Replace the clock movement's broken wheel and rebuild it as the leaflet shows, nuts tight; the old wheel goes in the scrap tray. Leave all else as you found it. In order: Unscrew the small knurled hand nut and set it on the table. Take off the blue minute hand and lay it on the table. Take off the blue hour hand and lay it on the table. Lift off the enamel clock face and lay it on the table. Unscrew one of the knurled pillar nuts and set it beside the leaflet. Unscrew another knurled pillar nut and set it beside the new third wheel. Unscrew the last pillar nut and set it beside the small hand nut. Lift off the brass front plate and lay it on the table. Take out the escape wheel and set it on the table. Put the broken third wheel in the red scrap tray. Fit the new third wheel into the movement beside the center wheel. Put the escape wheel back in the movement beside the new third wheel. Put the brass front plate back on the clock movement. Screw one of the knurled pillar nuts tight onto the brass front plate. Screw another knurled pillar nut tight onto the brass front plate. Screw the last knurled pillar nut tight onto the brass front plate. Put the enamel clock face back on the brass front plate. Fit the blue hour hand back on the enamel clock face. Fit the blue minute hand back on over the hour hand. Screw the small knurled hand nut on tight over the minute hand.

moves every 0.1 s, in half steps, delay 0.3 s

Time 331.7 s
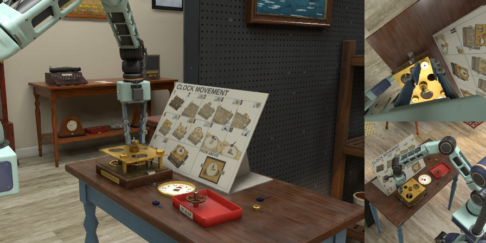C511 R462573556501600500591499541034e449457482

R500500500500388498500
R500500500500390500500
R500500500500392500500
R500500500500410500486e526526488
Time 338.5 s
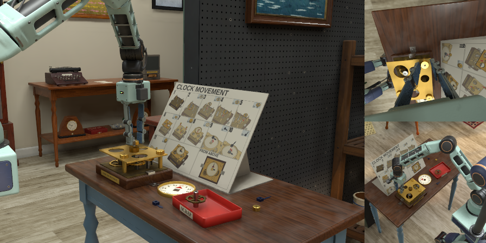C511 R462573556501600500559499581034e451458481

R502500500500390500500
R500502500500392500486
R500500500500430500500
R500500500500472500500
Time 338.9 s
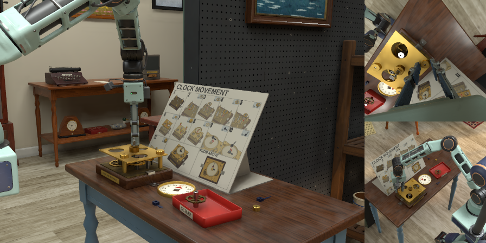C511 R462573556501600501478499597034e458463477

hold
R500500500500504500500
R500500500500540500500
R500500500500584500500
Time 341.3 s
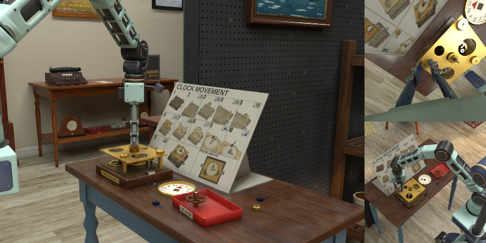C511 R462573556498600499500499400025e434453491

R502500500500610500500
R502500500500610500500
R502500500498610500500
R502500500498604500500
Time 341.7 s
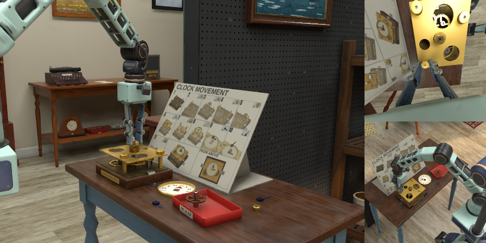C511 R462573556498600501425499434024e429452494

R500500500500570500500
R500500500500526500500
hold
hold
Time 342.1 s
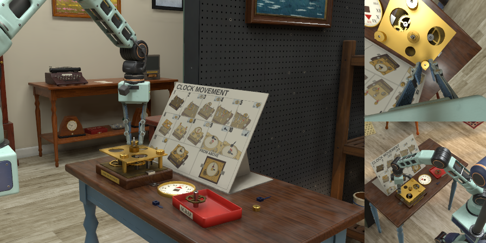C511 R462573556499600502400499507025e421452497

R500500500500500500510
R500500500500500500509
hold
hold
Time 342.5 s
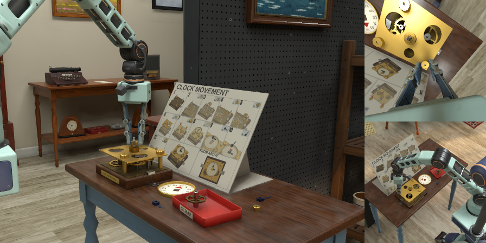C511 R462573556499600502401499513024e420452498

R500500500500482500500
R500500500500440498500
R500500500500404498500
R500500498500390500500e538500482
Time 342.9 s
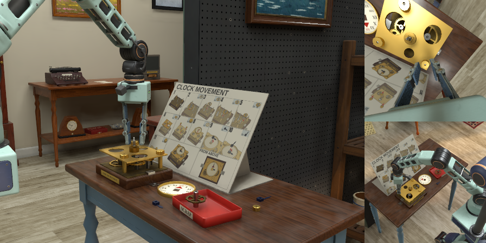C511 R462573556499600502401499513034e420452498

R500500500500388500500
R502500500500390500500
R500500500500392500500
R500500500500390500500
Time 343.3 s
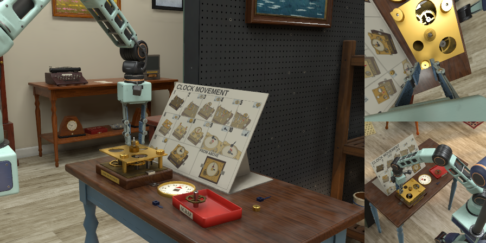C511 R462573556499600501418499443034e425452495

R500500500500392498500
R500500500500390498500
R500500500500390500500
R500500500500390500500e536508482
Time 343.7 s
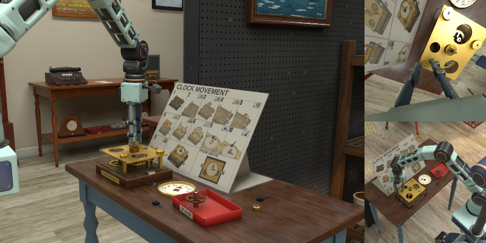C511 R462573556499600499487499401034e432452492

R500502500500390500500
R500500500500392500500
R500500500500392498500
R500500498500390498500
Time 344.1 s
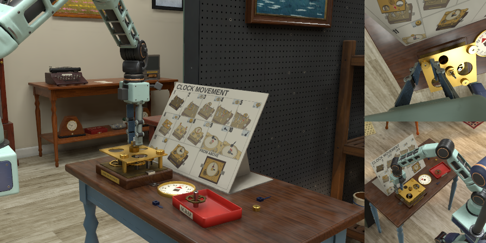C511 R462573556500600499558499419034e438453488

R500500500500388500500
R500500500500390500500
R500500500500390498500
R500500500500390498500e534518482
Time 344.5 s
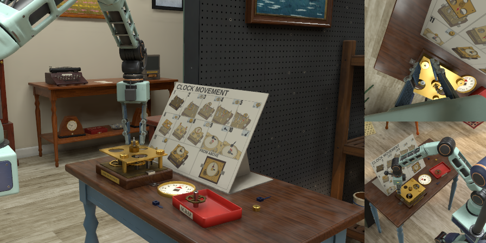C511 R462573556501600499599499489034e444455485

R500500500500390500500
R502502500500390500500
R500502500500390498500
R500500500500390498500
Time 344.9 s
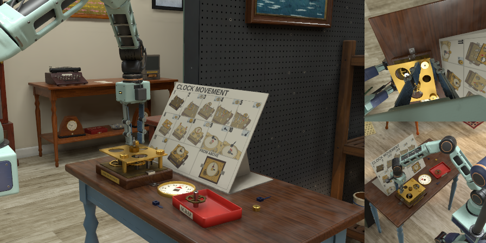C511 R462573556502600500567499575034e451458481

R500500500500390500500
R500500498500390500500
R500500500500406498486
R500500500500450500500
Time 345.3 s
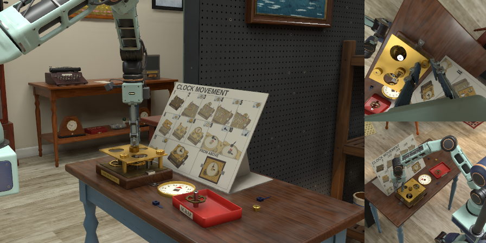C511 R462573556501600501499499600034e457462477

R500500502500488500500e508510497
hold
hold
hold
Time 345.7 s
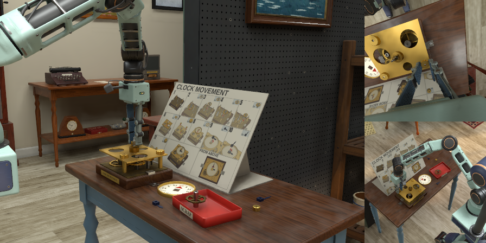C511 R462573556500600501439499579025e462466475

R500500500500518500500
R500500500500560502500
R500500500500596502500
R500500500500610500500
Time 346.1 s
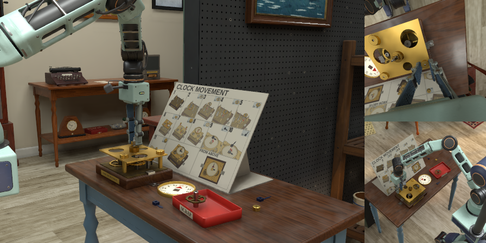C511 R462573556501600501441499580024e462467475

R500500500500612500500
R500500502500612500500
R500500502500610500500e474484516
R500500502500610500500
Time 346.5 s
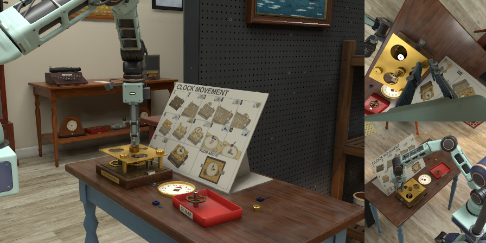C511 R462573556501600501508499600024e458463477

R500500502500610500500
R501500504500608500500
R501500504500612500500
R501500504500610500500
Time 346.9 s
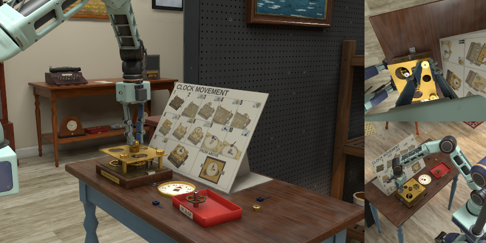C511 R462573556501600500580499560024e451458481

R501500504502610500500
R503500504502610500500
R503500504502608500500
R503500504500608500500e480494511
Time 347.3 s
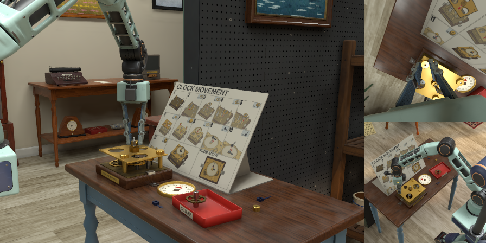C511 R462573556501600498600499490024e444456485

R503500504500610500500
R503500504502610500500
R502500502502610500500
R502502502500610500500
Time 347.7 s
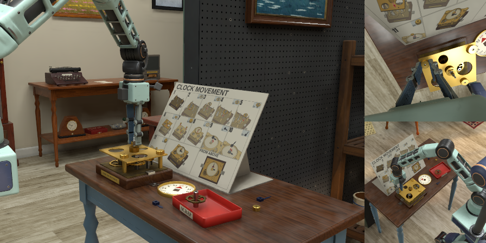C511 R462573556499600498550499414024e439454488

R502502502500608500500
R502502502500610498500
R502502502500610498500
R502502502500610500500
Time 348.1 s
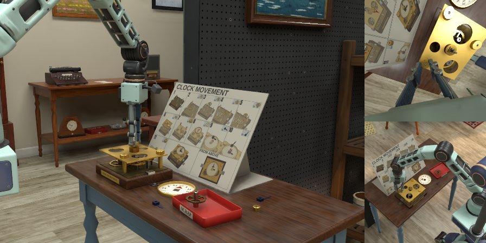C511 R462573556498600500468499405024e433452491

R502502500500610500500
R500502500498608500500
R500502500498594500500e478502512
R500502500500550500500
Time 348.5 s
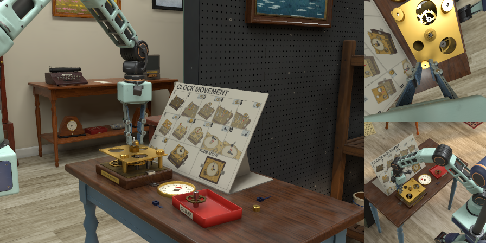C511 R462573556498600501408499460024e426452495

R500502500500516500500
hold
hold
R500502500500498500510
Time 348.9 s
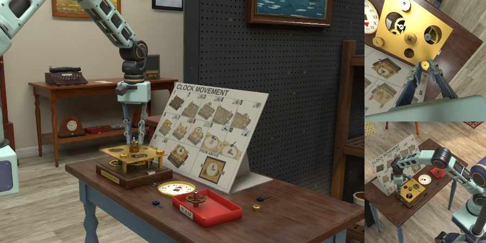C511 R462573556499600501401499512024e421452497

R500502500500498500509
hold
hold
R500500500500482500500
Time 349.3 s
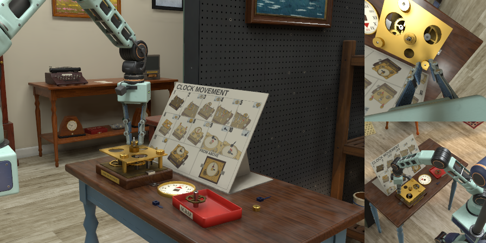C511 R462573556499600501401499513029e421452497

R500500500500438500500
R502500500500402500500
R500500500500390500500
R500500500500390500500
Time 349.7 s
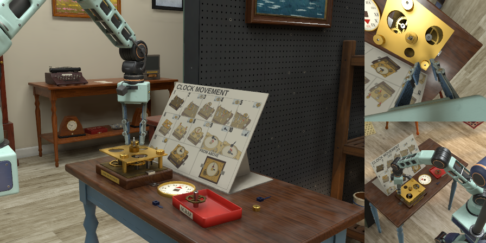C511 R462573556499600501400499501034e421452497

R500500500500388500500
R500500502500388500500
R500500502502388500500
R500500500500388500500
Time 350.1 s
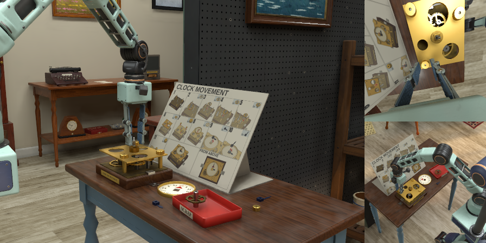C511 R462573556499600500432499427034e428452494

R500500498500388500500
R500500500500388500500
R500500498500390500500e534508482
R500500500500388498500
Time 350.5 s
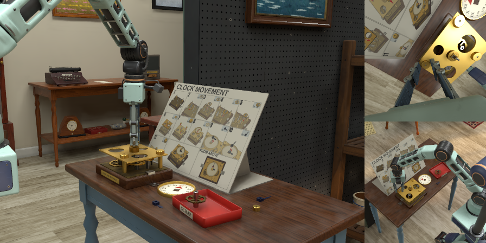C511 R462573556499600499500499400034e434453491

R502500500500392498500
R500500500500390500500
R500502500500388500500
R500502500500388500500
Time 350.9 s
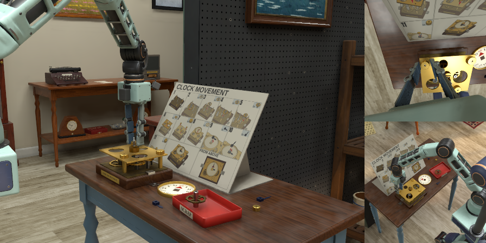C511 R462573556500600498582499443034e440454487

R500500500500388500500
R500500500500390498500e533516480
R500500500500388498500
R500500500500388500500
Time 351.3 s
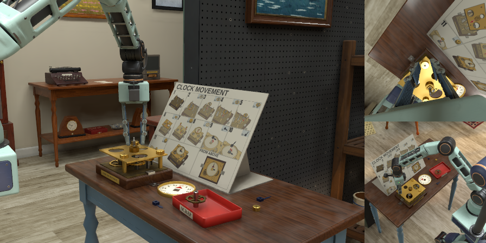C511 R462573556501600499599499515034e446456484

R500500500500388500500
R500500500500408498486
R500500500500450500500
R500500500500486500500
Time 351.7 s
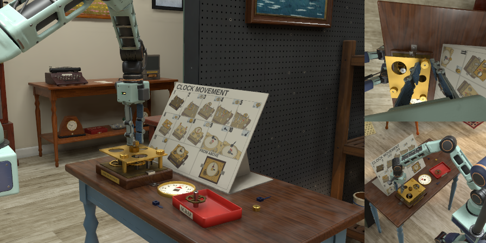C511 R462573556501600500545499589034e453460480

hold
R502500502500520500500
R502500502500564500500
R502500502500600500500
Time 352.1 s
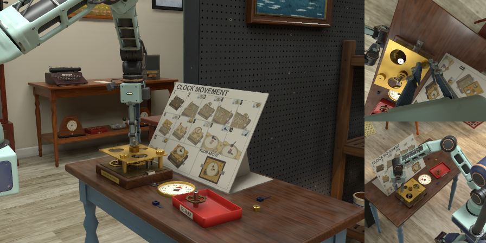C511 R462573556501600500513499599025e456462478

R500500502500614500500
R500500502500618500500e472484517
R500500502500618500500
R502500502500616500500
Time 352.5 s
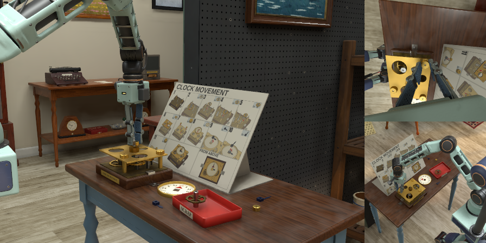C511 R462573556501600500561500579024e453460480

R502500502500614500500
R502500502500614500500
R502500502500616500500
R502500502500616500500
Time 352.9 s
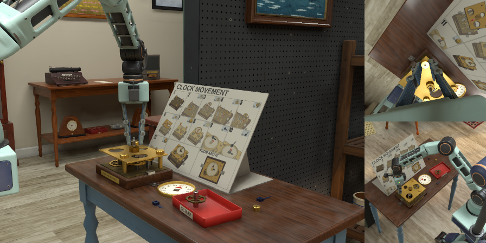C511 R462573556501600498600500504024e447456484

R502500502500616500500
R502500502502606500500
R502500502502584498500e481494507
R502500502500564498500
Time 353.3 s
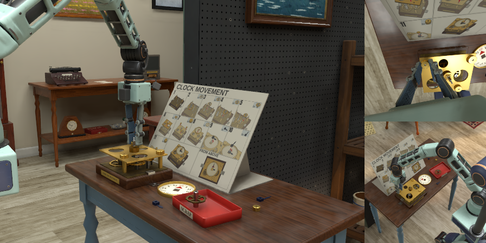C511 R462573556499600498575499434024e440454488

R502500502500556500500
R502500502500556500500
R502500502500556500500
R500500502500556500500
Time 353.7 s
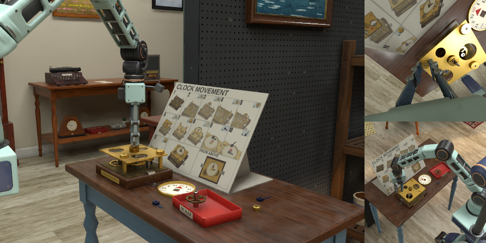C511 R462573556499600499514499401024e436453490

R500500502500556500500
R498500502500554500500
R500500502502554500500
R500500502502556500500
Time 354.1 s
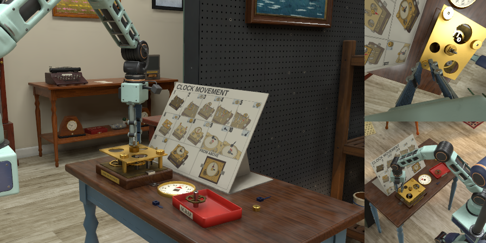C511 R462573556498600499477499403025e433453492

R500500502500556500500
R500500502500550500500
R500500500500492500500
hold
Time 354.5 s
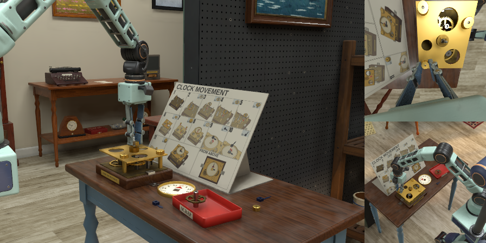C511 R462573556498600500435499424023e429452493

hold
hold
hold
R500500500500538500500
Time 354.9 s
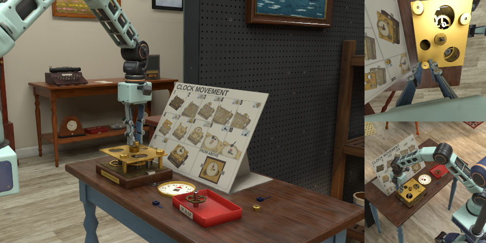C511 R462573556498600500434499425023e429452494

R500500500500578500500
R500500500500590500500
R500502500500586500500
R500502500500554500500
hold
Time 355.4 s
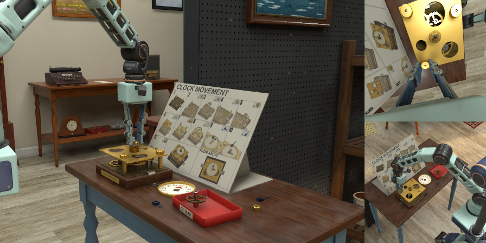C511 R462573556498600501420499439024e426452495

R502502500500502500500
hold
hold
R500500500500500500510
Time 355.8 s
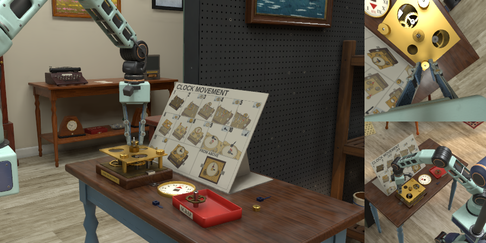C511 R462573556499600501401499485024e423452496

R500500500500500500509
hold
hold
R500502500
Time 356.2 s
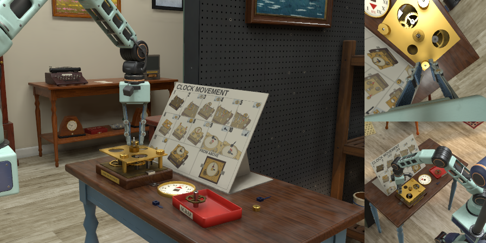C511 R462573556498600501401499485031e423452496

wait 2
R500490500
R500476500500500500503
R503452495500498500500
R510436486500492500515
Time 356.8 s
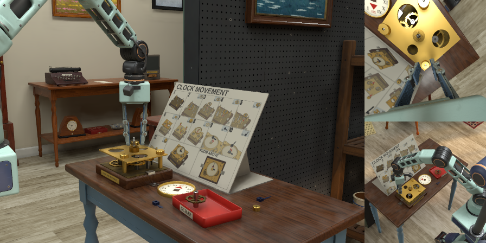C511 R462573556499600501401499485033e423452496

R528444459500476500500
R545466430500460498527
R557488414500450498500
R560500409498446498530
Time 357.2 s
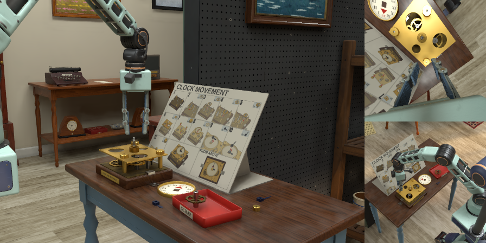C511 R464562554499600502402499480048e421447492

R564506406498446498500
R562506407498446498526
R561506405498446498500
R562508407498446500527
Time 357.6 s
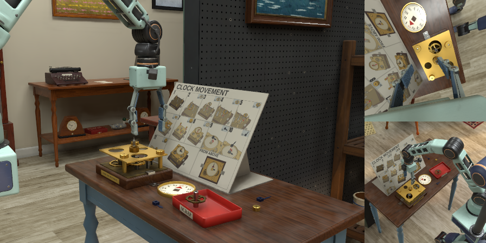C511 R475560537500600501414500449079e427441481

R558518411498450500500e541500453
R550530423500456498509
R534550448500470498500
R518566473498484500500
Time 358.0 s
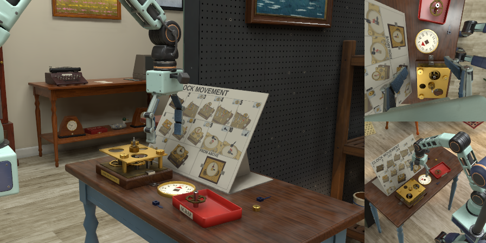C511 R490562514500600500445500416119e434439471

R507574491498494500500
R502572498
R500568500
R500560500
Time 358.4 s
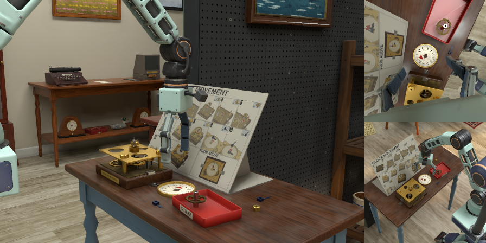C511 R496574504499600500463500407122e443442466

R500542500
R500524500
R500510502
R500504500
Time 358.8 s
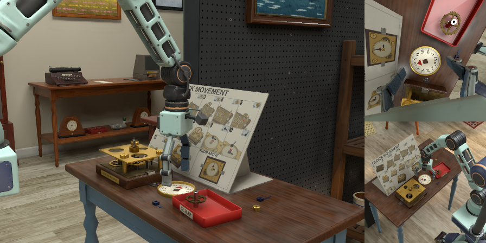C511 R496588504499600500463499407122e450450471

R500500500
hold
hold
hold
hold
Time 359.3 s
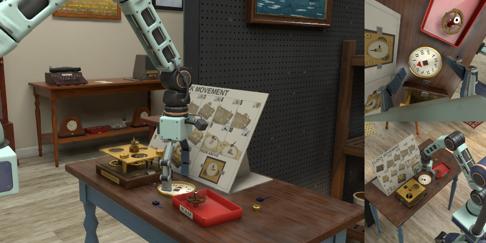C511 R496590504500600500463500407122e451452472

R500504500
R500510500
R500516500
R500520500
R500518500
R500512500500502500500
